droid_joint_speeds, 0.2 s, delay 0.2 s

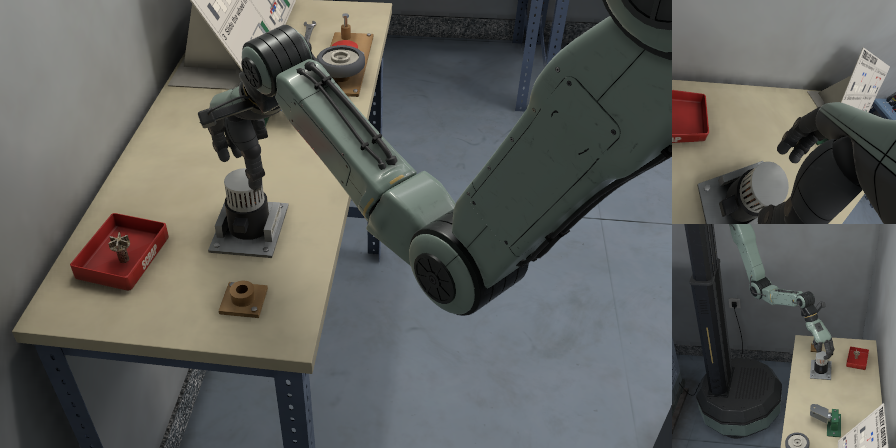R joints 44 18 95 -6 -76 9, 521 -432 972, 0 0 -100, 59 -81 1, 69, tips 19 12 148, 31 100 150, 8 100 149, -13 49 73. Torso joints 766. Camera 253 468 1657, 10 -74 -66, -99 -11 -3

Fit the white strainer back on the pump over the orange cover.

[0.00, -0.18, 0.42, 0.01, -0.25, -0.03, 0.17, 0.000, -0.028, 0.000, 0.000, 0.028, 0.000, 0.000, 0.024, 0.001, 0.000, 0.000, 0.000, 0.000]
